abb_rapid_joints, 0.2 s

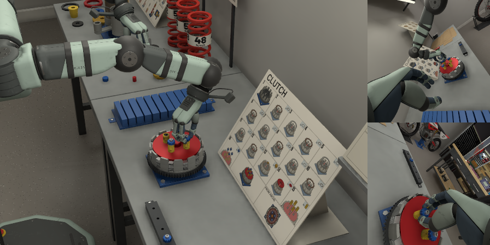R joints 97 5 -10 36 -71 -100 -139, 518 -262 118, 0 0 -100, -92 -39 0, 15, tips 13 26 104, 20 53 105, 5 53 105, -8 34 49. L joints 139 28 30 117 -6 -11 -54, 458 30 253, -5 -26 -97, -51 84 -20, 29, tips 13 -18 105, 20 -60 105, 5 -60 106, -8 -34 55. Torso joints 698. Base. Camera 95 -1469 1054, 27 78 -57, 94 -33 -1
T_ROB_R: MoveAbsJ [97.3,4.6,-9.9,36.3,-70.7,-99.5,-138.8], vmax, fine, tool0;
T_ROB_R: g_MoveTo 14.9;
T_ROB_R: Set_thumb [12.9,25.8,103.7];
T_ROB_R: Set_index [20.2,53.2,104.9];
T_ROB_R: Set_middle [4.7,53.4,104.6];
T_ROB_R: Set_ring [-8.1,33.7,49.2];
T_ROB_L: MoveAbsJ [139.3,28.1,29.9,116.9,-5.8,-11.2,-53.9], vmax, fine, tool0;
T_ROB_L: g_MoveTo 29.2;
T_ROB_L: Set_thumb [12.6,-18.4,104.7];
T_ROB_L: Set_index [20.3,-60.1,105.2];
T_ROB_L: Set_middle [5.5,-60.2,105.7];
T_ROB_L: Set_ring [-8.1,-33.6,55.3];
Set_torso [698.4];
Set_base [0.0,0.0,0.0];

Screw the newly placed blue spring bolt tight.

T_ROB_R: MoveAbsJ [97.8,6.3,-6.7,37.3,-64.4,-99.9,-138.6], vmax, fine, tool0;
T_ROB_R: g_MoveTo 0.1;
T_ROB_R: Set_thumb [13.8,38.2,99.6];
T_ROB_R: Set_index [18.8,46.2,102.7];
T_ROB_R: Set_middle [4.6,47.5,102.3];
T_ROB_R: Set_ring [-8.1,33.7,48.5];
T_ROB_L: g_MoveTo 29.0;
T_ROB_L: Set_thumb [12.7,-18.2,104.7];
T_ROB_L: Set_middle [5.5,-60.3,105.7];
T_ROB_L: Set_ring [-8.1,-33.8,54.6];
Set_base [-0.1,0.0,0.0];
